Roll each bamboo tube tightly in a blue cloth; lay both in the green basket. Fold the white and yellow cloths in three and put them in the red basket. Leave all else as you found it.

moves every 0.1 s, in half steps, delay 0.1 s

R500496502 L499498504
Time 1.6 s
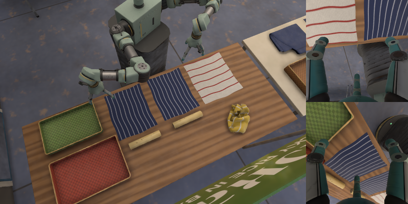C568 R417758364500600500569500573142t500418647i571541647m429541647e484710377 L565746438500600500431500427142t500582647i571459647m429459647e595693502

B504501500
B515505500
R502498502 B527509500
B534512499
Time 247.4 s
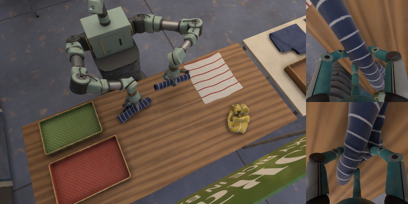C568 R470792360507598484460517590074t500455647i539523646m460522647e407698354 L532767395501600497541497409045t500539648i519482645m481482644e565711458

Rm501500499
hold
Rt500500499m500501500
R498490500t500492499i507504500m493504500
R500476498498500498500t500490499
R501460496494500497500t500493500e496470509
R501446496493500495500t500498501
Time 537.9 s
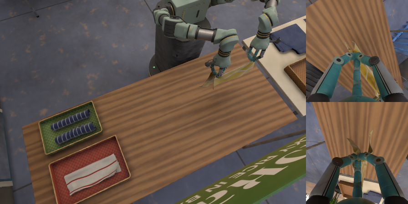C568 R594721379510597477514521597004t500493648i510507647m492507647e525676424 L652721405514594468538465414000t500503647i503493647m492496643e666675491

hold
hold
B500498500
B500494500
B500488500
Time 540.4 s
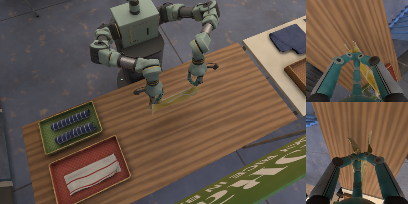C568 R500721337509597477515521597004t500493648i510507647m492507647e435676383 L558721363514594468538465414000t500503647i503493647m492496643e576675450

B500418499
B499418499
B500418499
B500419499
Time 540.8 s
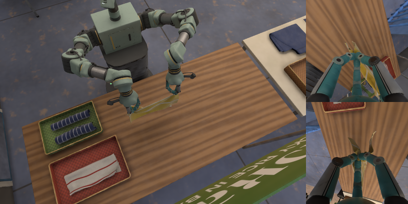C568 R473720325509597477515521597004t500493648i510507647m492507647e405676370 L531721351514594468538465414000t500503647i503493647m492496643e546675436

B500419499
B500421500
B500422500
B500424499
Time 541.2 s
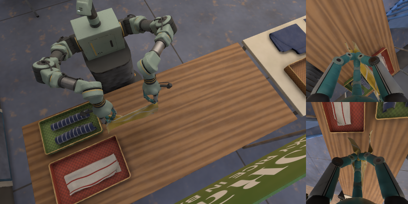C568 R443721312509597477515521597004t500493648i510507647m492507647e376676357 L502721338514594468537465414000t500503647i503493647m492496643e517675423

B499425499
B499428499
B500431499
B500434499
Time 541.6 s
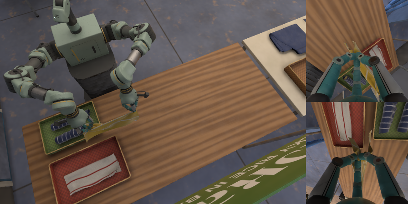C568 R412721299509597477516521597004t500493648i510507647m492507647e348676345 L471721324514594468537465414000t500503647i503493647m492496643e489675411

B500437500
B500440500
B500444499
B500448499
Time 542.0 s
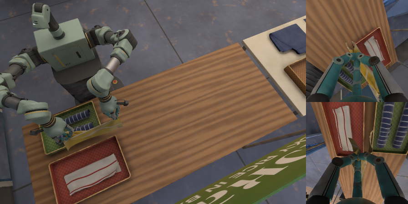C568 R390721288509597477516521596004t500493648i510507647m492507647e325676335 L448721314514594468537465414000t500503647i503493647m492496643e466675401

B500452500
B500456500
B500460500
B500465499
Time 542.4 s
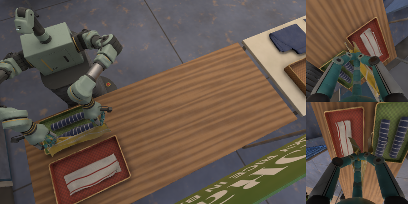C568 R372721281509597477516521596004t500493648i510507647m492507647e307676327 L431721306514594468537465414000t500503647i503493647m492496643e448675393

B500470500
B499476500
B500481500
R503496505500502500500 B500486500
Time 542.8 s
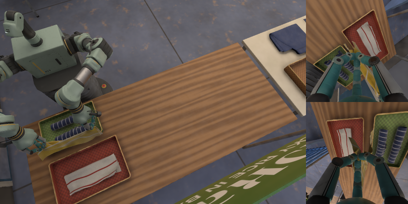C568 R361721276509597477516521596004t500493648i510507647m492507647e295676323 L420721302514594468537466414000t500503647i503493647m492496643e437675388

B500490500
hold
R499498504500500500500
hold
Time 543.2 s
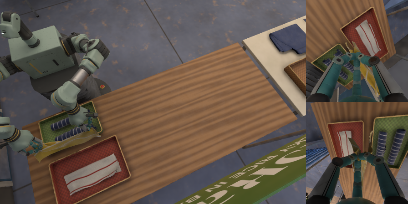C568 R358721275509597478517521596004t500493648i510507647m492507647e291676321 L417721300514594468537466414000t500503647i503493647m492496643e432675386

R501496504
hold
hold
hold
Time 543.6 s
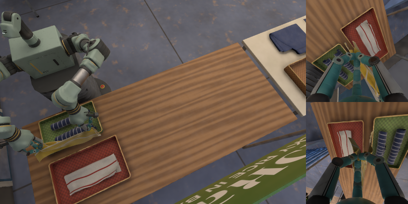C568 R359720275509597478516521596004t500493648i510507647m492507647e291676321 L417721301513594468537465414000t500503647i503493647m492496643e433675386

hold
hold
hold
hold
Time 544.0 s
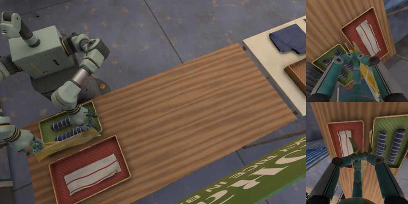C568 R359720275509597478516521596004t500493648i510507647m492507647e291676321 L417721301513594468537465414000t500503647i503493647m492496643e433675386

hold
hold
hold
hold
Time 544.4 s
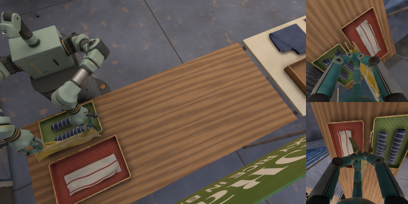C568 R359720275509597478516521596004t500493648i510507647m492507647e291676321 L417721301513594468537465414000t500503647i503493647m492496643e433675386

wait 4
R503498493496500499500 L503498494498500500500
R509498483494500497500 L509498485496500497500
R518500471491500496500 L517498473494500497500
R524502460489500494500 L524500462493498497500
R528502450485500493500 L529502455493498497500
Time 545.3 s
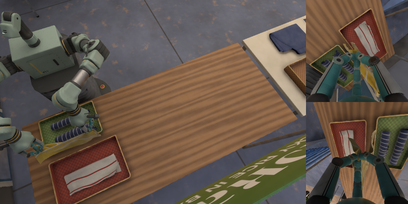C568 R361720272511596475517523596004t500493648i510507647m492507647e293677320 L419721298514593467537464414000t500503647i503493647m492496643e432675385

R530502447483498493500 L530504451491498496500
R533504445481498492500 L530504449491500494500
R531506445481498492500 L530504449489500494500
R531506443481498492500 L528504448489500494500
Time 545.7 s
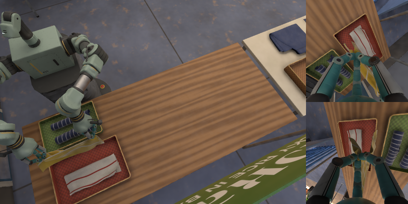C568 R366721263514593467517531594004t500493648i510507647m492507647e297680319 L424722290516591463536459416000t500503647i503493647m492496643e430678381

R529508442481500490500 L528506448489498496500
R527508442480500490500 L526506448489498496500
R527510442480500490500 L526508448489498496500
R525510444478498490500e530528493 L524510448487500493500
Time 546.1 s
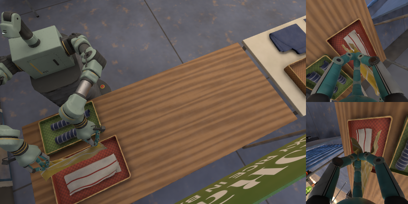C568 R371723253519589458518539590004t500493648i510507647m492507647e302685318 L428723281519589458536454419000t500503647i503493647m492496643e427682376

R525514444478500490500 L524512450483500493500
R525516444476500489500 L522516449481500490500
R525520446476500489500 L523518452481500490500
R522520449478500490500 L521522455483500493500
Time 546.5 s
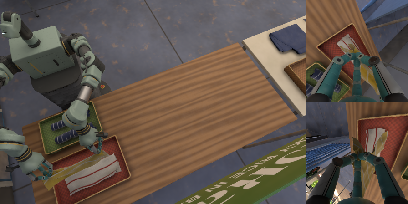C568 R375725245523583450520547586004t500493648i510507647m492507647e306689317 L432725273521585452534447422000t500503647i503493647m492496643e425686372

R519520455479500492500 L518520459485500493500
R515518464483500493500 L514518468487500495500
R511512474487500493500 L511512476489500496500
R507508485491500496500 L506508489493500497500
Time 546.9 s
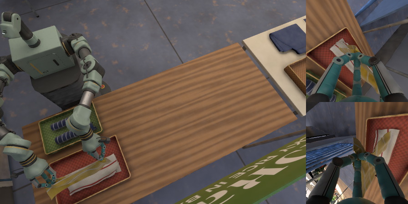C568 R379729236527575440522556580004t500493648i510507647m492507647e308694316 L435729265525579444532439427000t500503647i503493647m492496643e424691368

L503502496
hold
hold
hold
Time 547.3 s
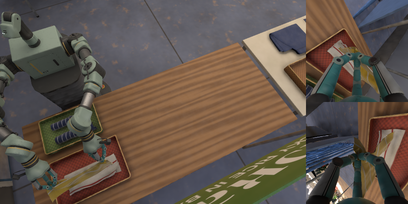C568 R380729234528573438523558578004t500493648i510507647m492507647e308695315 L436729263526578443531437429000t500503647i503493647m492496643e424693368

hold
hold
R495498505
hold
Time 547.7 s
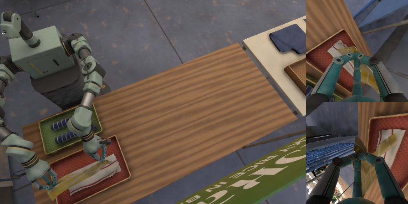C568 R380730234528573438523558578004t500493648i510507647m492507647e308695315 L436729263526578443531437429000t500503647i503493647m492496643e424693368

hold
R495496503
hold
hold
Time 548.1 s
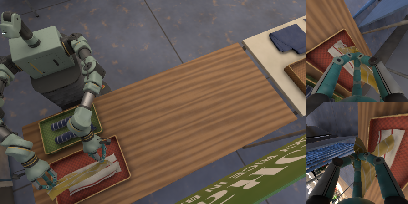C568 R379730234528573438523558578004t500493648i510507647m492507647e308695315 L436729263526578443531437429000t500503647i503493647m492496643e424693368

hold
hold
hold
hold
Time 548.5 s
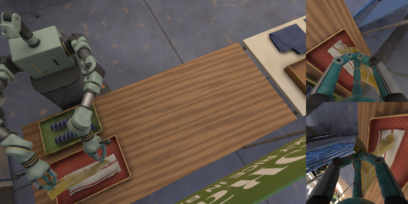C568 R379729234528573438523558578004t500493648i510507647m492507647e308695315 L436729263526578443531437429000t500503647i503493647m492496643e424693368

hold
hold
hold
hold
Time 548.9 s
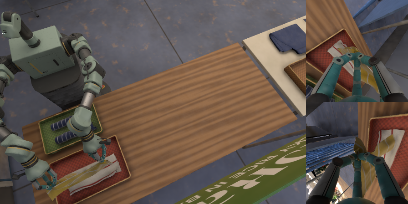C568 R379730234528573438523558578004t500493648i510507647m492507647e308695315 L436729263526578443531437429000t500502647i502493647m492496643e424693368

hold
hold
hold
hold
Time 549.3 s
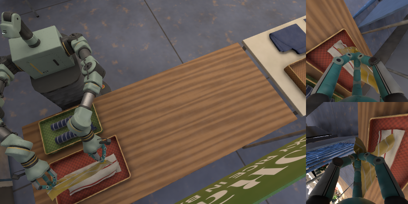C568 R379729234528573438523558578004t500493648i509507647m492507647e308695315 L436729263526578443531437429000t500502647i502493647m492496643e424693368

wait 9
R499506504 L499506504
R499516506 L499516504
R499530506502500500500 L501528506502498502500
R499538506504500499500 L500538508504498503500
R496544511508502500500 L497542514506498503500
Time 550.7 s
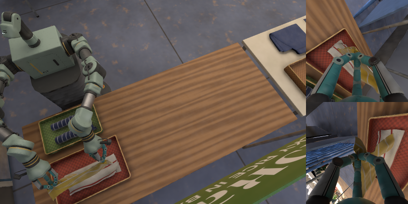C568 R380732234528574438523558579004t500493648i509507647m492507647e307696315 L436732263526578443532437429000t500502647i502493647m492496643e425694368

R491544517514502501500 L493544517509500504500
R487540528518504499500e497514495 L489542524511500504500
R483538535523504498500e493510495 L486540532515500507500
R480536539525504499500 L485538536517500507500
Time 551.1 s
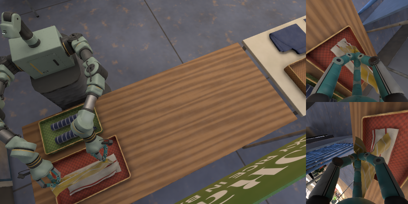C568 R379740237527578443524552582004t500493648i509507647m492507647e307699314 L436739266524581447533442426000t500502647i502493647m492496643e427696368

R480536541527504499500 L483536537519500510500
R480536541529504499500 L483536537519500510500
R480536541529504499500 L483536537519500510500
R480536541529504499500 L483536537519500508500
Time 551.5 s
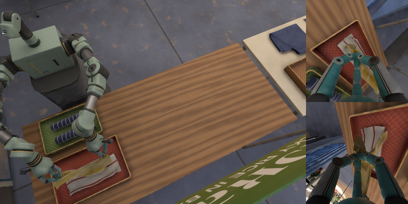C568 R376746243527585454526539588004t500493648i510507647m492507647e303699312 L433746271520587455536451421000t500502647i502492647m492496643e428697368

R480536539527504499500 L485536538521500508500
R480534539527504499500 L483536537520500510500
R480536539526504501500 L483536537520500510500
R482536541526504501500 L483534537520500510500
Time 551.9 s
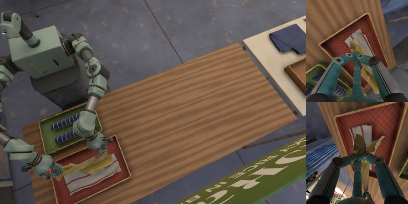C568 R373752249526591467528526592004t500493648i510507647m492507647e301701311 L430752277516592465538461416000t500502647i502492647m492496643e429698368

R482536541526504501500 L483534537521500508500
R480534541526504501500 L483536537521500508500
R480534539528504501500 L483536537520500510500
R480536541528504503500 L483536537520500510500
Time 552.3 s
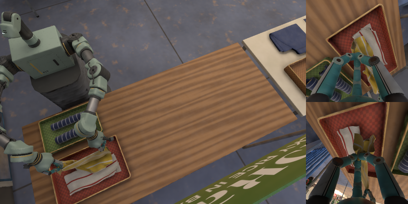C568 R370758255525595479530513595004t500493648i510507647m492507647e299704310 L428758282511596475540472412000t500502647i502492647m492496643e429700368

R482536541528502503500 L485536538520500510500
R482534541526502503500 L484534540520500510500
R480532541526502503500e500520498 L482534539520500510500
R480530539524504503500e500516498 L483530537519500508500i480518483
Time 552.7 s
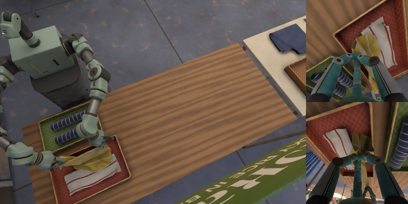C568 R368764261524597493531499595004t500493648i510507647m492507647e297707309 L425764288506599486541485410000t500502647i502492647m492496643e429702367

R481524537522506502500 L485526536517500507500
R486518532518504501500 L486518530513500505500
R487512526514504501500 L489512526509500504500
R493506517 L493506517506500503500
